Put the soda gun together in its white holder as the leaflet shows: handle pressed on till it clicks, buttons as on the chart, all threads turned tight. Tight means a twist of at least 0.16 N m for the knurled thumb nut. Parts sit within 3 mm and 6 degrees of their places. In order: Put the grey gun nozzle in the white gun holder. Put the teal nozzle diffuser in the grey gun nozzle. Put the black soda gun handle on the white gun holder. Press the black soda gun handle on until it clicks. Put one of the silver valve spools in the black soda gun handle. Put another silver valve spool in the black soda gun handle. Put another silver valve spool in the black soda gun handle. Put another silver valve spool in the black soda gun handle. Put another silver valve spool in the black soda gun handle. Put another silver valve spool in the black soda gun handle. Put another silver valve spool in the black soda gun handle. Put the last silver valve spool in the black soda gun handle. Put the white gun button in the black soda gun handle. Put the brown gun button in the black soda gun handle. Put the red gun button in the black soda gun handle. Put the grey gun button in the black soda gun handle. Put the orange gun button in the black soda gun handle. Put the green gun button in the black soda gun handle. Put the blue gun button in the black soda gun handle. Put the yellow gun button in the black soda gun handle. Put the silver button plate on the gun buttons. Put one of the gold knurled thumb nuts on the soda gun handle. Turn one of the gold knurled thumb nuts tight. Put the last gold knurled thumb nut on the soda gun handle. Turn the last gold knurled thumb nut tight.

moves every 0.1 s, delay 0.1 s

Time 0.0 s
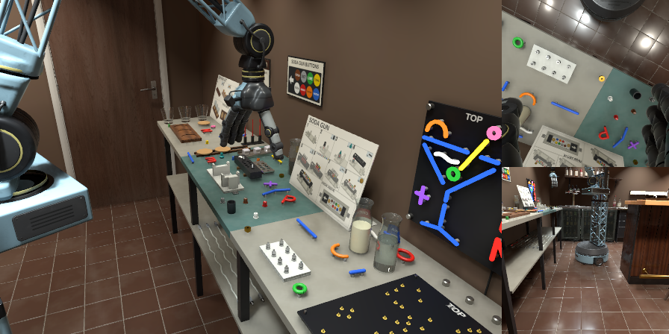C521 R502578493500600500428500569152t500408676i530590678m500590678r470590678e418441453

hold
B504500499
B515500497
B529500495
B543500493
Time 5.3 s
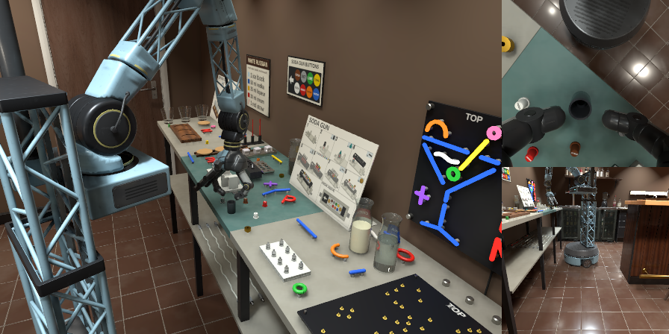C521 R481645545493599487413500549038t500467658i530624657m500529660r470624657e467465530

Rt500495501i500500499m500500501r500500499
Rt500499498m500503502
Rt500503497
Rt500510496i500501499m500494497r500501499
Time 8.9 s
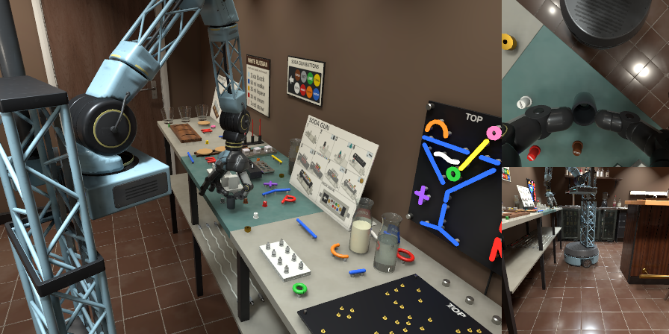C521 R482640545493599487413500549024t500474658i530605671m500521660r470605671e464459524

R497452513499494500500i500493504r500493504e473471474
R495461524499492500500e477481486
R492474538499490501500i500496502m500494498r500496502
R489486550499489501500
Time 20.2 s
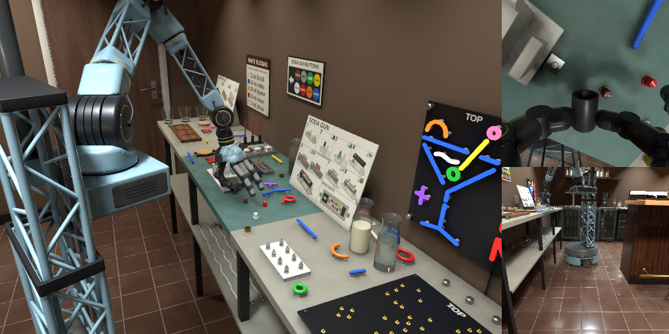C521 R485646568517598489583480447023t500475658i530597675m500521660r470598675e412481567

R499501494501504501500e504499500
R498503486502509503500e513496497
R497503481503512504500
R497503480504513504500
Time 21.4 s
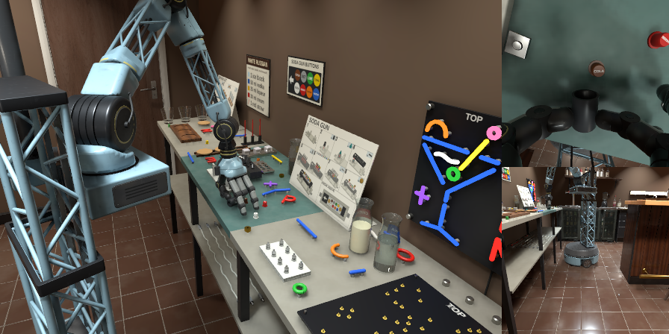C521 R483655557507600493568490427023t500475658i530595676m500521660r470595676e432480564

hold
hold
R500501499
R500503500
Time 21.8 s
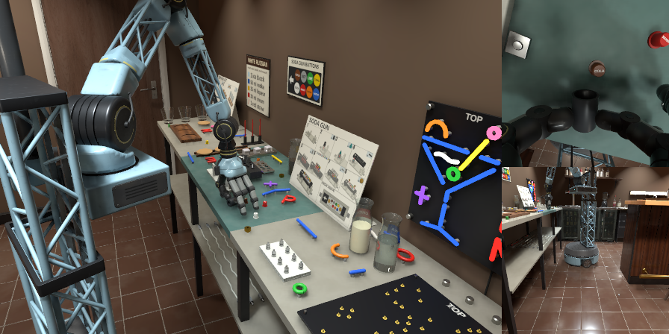C521 R483655557507599493568490427023t500475658i530595676m500521660r470595676e432480564

R500504500
R500500500
hold
hold
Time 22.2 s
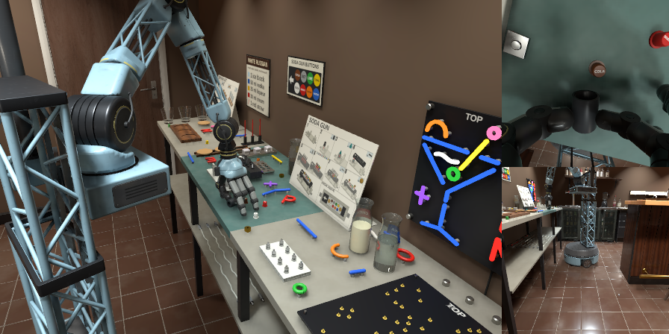C521 R483655557507599493568490427023t500475658i530595676m500522660r470595676e432480564

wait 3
Ri500499501r500499500
Rt500502499m500497499
Rt500499500i500500499m500500501r500501500
Ri500500499m500501500r500501500
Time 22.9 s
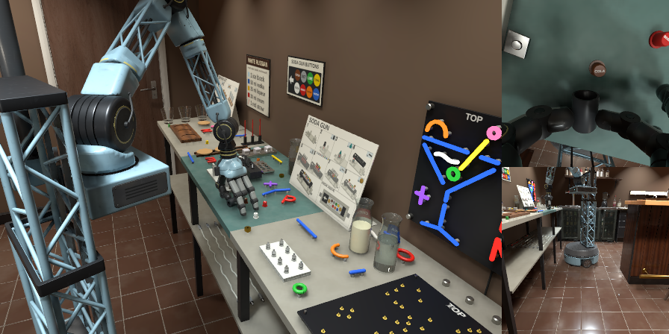C521 R483655557507599493568490427023t500475658i530594676m500522660r470595676e432481564

hold
Rt500498500i500501500m500502499
Rt500497500i500503499m500503500r500502499
Rt500495500i500514494m500506500r500513493
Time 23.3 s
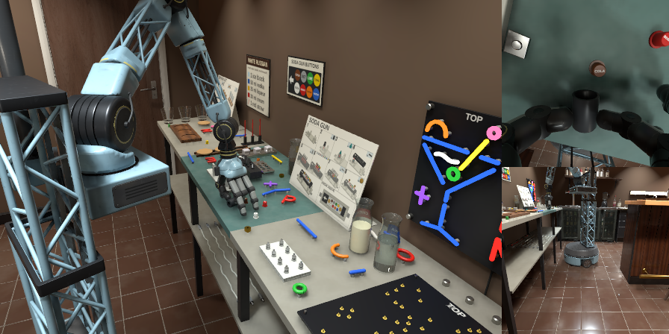C521 R483655557507599493568490427027t500473657i530596675m500523660r470596676e432481564

Ri500519490r500517490
Ri500520487r500516490
Ri500515489r500514490
Ri500511492r500513490
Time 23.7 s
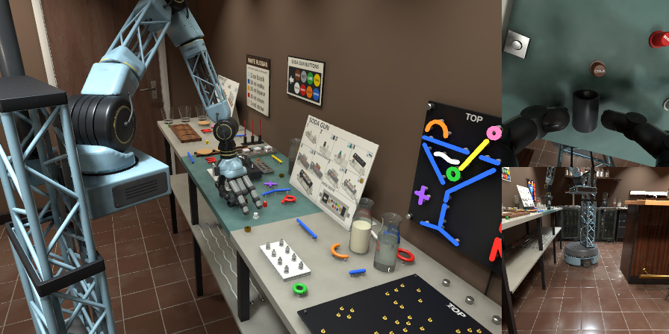C521 R483655557507599493568490427035t500470657i530617663m500528660r470614665e432481564

Ri500507495r500510492
hold
Ri500501499
Rr500501499
hold
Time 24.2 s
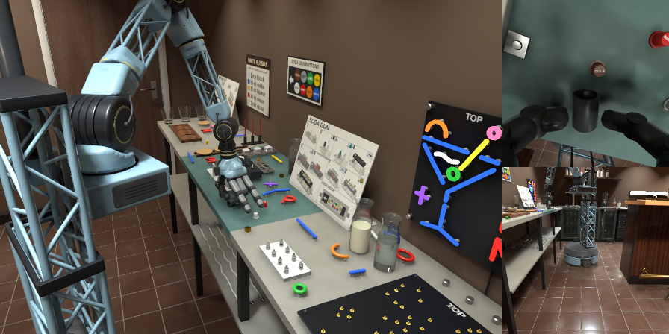C521 R483655557507599493568490427036t500469657i530624657m500528660r470624657e432481564

hold
R501501501499500502500
R501501501496500505500
R502502501493500508500
R502503501491500510500
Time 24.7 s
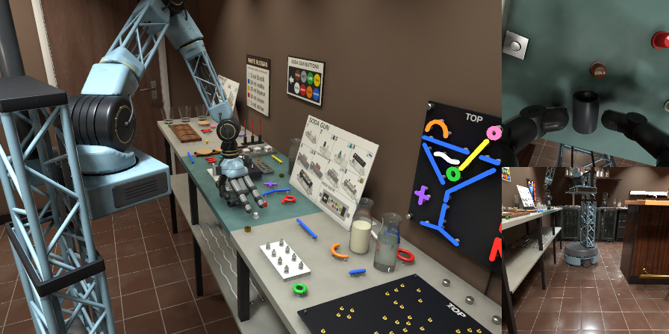C521 R483656557501599488568491428036t500469657i530625657m500528660r470624657e428485568

R503503501490500511500
R504503501489500512500
R503503501489500512500
R503504501490501512500
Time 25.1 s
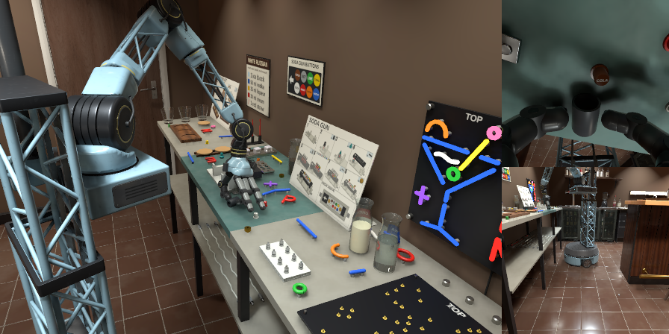C521 R484657557485595473570491429036t500469657i530625657m500528660r470624657e427497575

R503503500491501510500
R502502500493500508500
R501501500496500505500
hold
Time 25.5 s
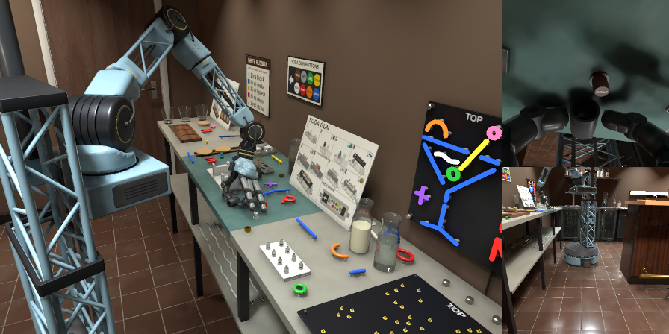C521 R485657557475590464570491429036t500469657i530625657m500528660r470624657e431505579

R500501500500500501500
Re498503502
R500500500
hold
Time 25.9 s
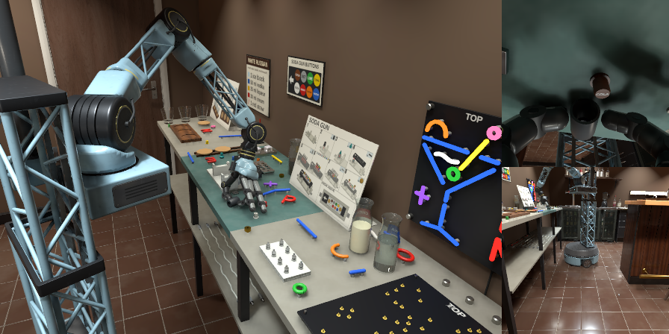C521 R485658558474590464570492429036t500469657i530625657m500528660r470624657e430506579

hold
hold
Rt500502500m500498500
Rt500505500m500495500
hold
